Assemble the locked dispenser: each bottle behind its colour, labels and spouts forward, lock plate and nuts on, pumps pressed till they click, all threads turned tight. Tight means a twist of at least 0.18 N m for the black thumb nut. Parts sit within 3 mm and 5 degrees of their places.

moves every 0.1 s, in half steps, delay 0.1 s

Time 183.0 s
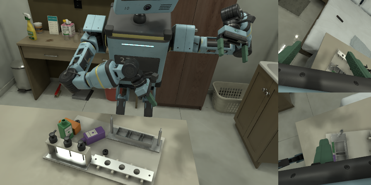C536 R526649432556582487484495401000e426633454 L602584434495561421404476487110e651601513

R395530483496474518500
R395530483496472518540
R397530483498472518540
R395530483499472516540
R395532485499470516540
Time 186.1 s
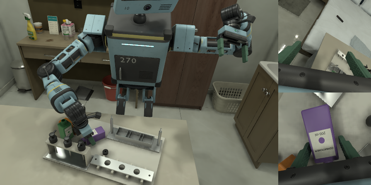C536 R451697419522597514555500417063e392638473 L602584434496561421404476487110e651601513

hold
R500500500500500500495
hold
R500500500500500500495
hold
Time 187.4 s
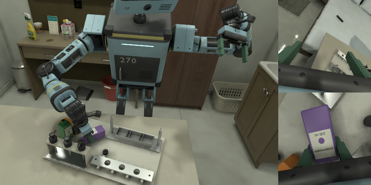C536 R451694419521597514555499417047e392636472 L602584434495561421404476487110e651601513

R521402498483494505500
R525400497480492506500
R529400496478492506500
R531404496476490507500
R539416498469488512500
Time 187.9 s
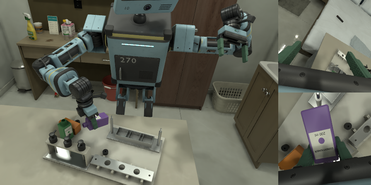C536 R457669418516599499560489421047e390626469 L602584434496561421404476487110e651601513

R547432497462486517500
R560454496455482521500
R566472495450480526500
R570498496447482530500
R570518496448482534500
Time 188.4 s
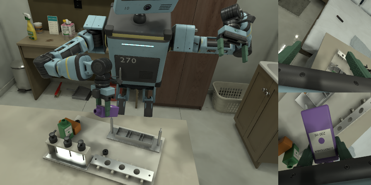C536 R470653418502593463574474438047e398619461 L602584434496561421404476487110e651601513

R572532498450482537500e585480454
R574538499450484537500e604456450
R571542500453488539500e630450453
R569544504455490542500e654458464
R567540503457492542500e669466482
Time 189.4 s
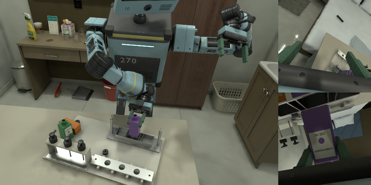C536 R504670418472527408596498471047e463607449 L602584434496561421404476487110e651601513

hold
hold
R500504500
R498510500500502502500
R496520499500504502500
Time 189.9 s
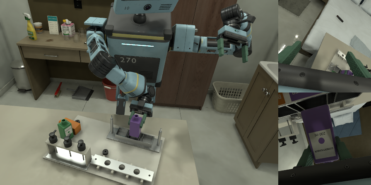C536 R505670418472525407596499471047e465607450 L602584434495561421404476487110e651601513

R498528498
R498532500
R498532500
R500526500
R500516500500502502500
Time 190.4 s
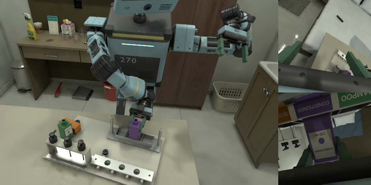C536 R504678418470525408595499469047e466613451 L602584434495561421404476487110e651601513

hold
hold
hold
hold
R498500500500500500510
R498500500500500500507
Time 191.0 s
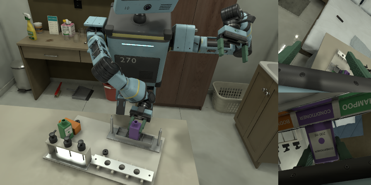C536 R504680418469524408595500468047e467614451 L602584434496561421404476487110e651601513

hold
hold
R502498500
R502484500
R500464500
R498436498
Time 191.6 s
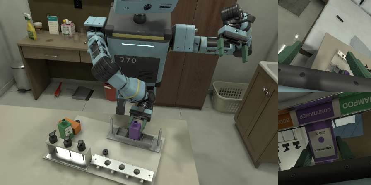C536 R504678418469524408595500468054e467613451 L602584434495561421404476487110e651601513

R496414497502500498500
R486416497511500488500e461414492
R474434499520500471500e436404493
R455464499534500456500e389426494
R440486502544504444500
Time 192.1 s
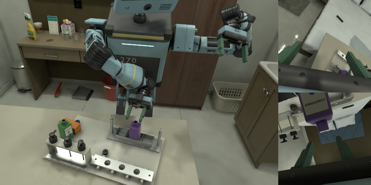C536 R501659418473535410595493469054e458594449 L602584434495561421404476487110e651601513

R428494502549510439500
R422498504553514441500
R415500505550522443500
R407504505546530446514
R399508504539534451500
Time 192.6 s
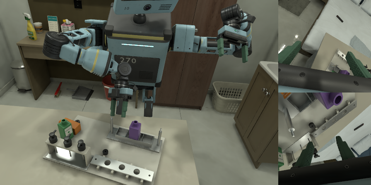C536 R482657419497579439577463448054e411589454 L602584434495561421404476487110e651601513

R397514505528536455500e378528585
R396516511519540457500
R398516522514540460500
R400516531510538459500
R405514538509536457500
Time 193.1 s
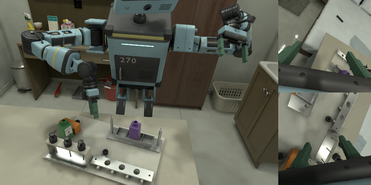C536 R455660422517589458534454418068e377598479 L602584434495561421404476487110e651601513

R406512542508536453500
R408512542508534449500
R414514542513528448500
R423514537515524448500
R430518533516520450500
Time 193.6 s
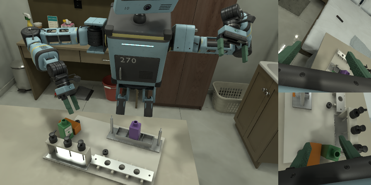C536 R430663432543579457486459410068e360606517 L602584434495561421404476487110e651601513

R439532530517516455500
R445544528517512457500
R454556525517508459500
R461566523514506460500
R474558517509504467500
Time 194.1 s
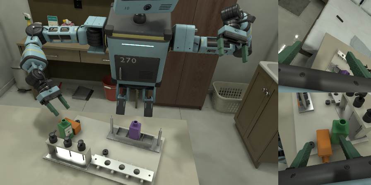C536 R413673440567562460460485410068e359607530 L602584434495561421404476487110e651601513

R484538509503502474500
R493518503501500484500
R498506502
hold
hold
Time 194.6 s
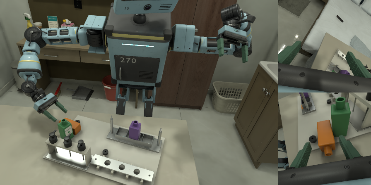C536 R408683442578549461457498410068e359610525 L602584434495561421404476487110e651601513

R500498498
R500486498
R500470500
R500446500
R500428500
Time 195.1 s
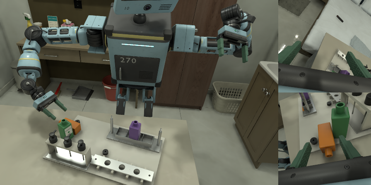C536 R408678442578549461457498410068e359609527 L602584434496561421404476487110e651601513

R500418500500502500500
R500422500e503494537
R500438498500500500500e503500525
R500460498e503500513
R500480498e503498507
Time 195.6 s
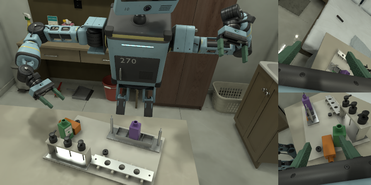C536 R408659442577550461456498410068e359607536 L602584434495561421404476487110e651601513

Re502500502
hold
hold
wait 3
R502498498500498502500
R505496497500496502500
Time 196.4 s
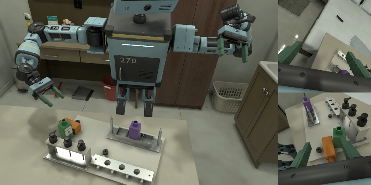C536 R408658442578550461456498410068e359607537 L602584434495561421404476487110e651601513

R509496498500494502500
R509496496499494504500
R511494494501494504500
R513494495501492504500
R515494495499492504500
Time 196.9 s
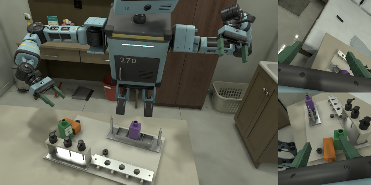C536 R411656441578552465462496408068e359607534 L602584434496561421404476487110e651601513

R518494493499490504500
R520494492499490504500
R522494492499490504500
R526494493500488502500
R528494493500488502500
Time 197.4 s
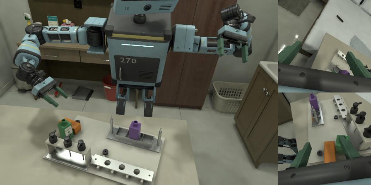C536 R416654439579555472471494405068e359606529 L602584434496561421404476487110e651601513

R528494492500488502500e502502472
R528494492500488502500e504504472
R530496494500490502500e502524478 Le500502500
R530496494500490500500e504530482
R534498495498490500500e506540479
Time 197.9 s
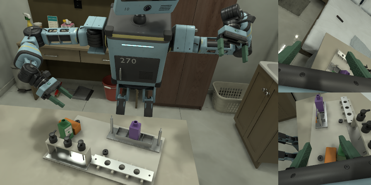C536 R423653438580556480480494402068e359607522 L602584434495561421404476487110e651601513

R537498491498490498500e507544477
R536502493499490496500e506548481
R528500493499494496500e507546485
R517494495497496495500e508538491
R513496497497498495500e507534497
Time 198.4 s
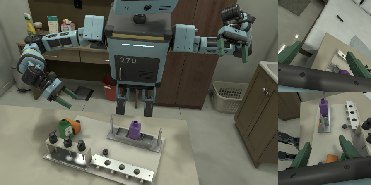C536 R431652436583554485488492401068e361617518 L602584434495561421404476487110e651601513

R509498498499500496500e508538502
R504498499499502496500e507538506
R498500500499504496500e508536510
R492502500499506496500e510536512
R486500499499506496500e509534516
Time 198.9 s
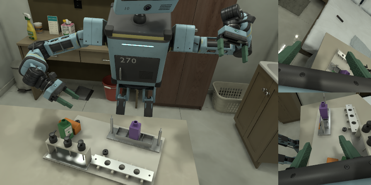C536 R432652436585550484486492401068e363627518 L602584434495561421404476487110e651601513

R483506503501508496500e509534518
R479506504501510496500e509532524
R474506505502512498500e509530526
R470508506502512498500e509526526
R470510508502512498500e508524528
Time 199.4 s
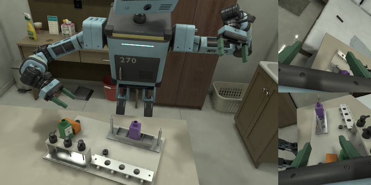C536 R426653437585548476477493403068e365635524 L602584434495561421404476487110e651601513

R468506508502512498500e508520528
R467510510502512500500e508518528
R467508510502512500500e508516528
R469508512504510501500e507512526
R469508512504510501500e507510524
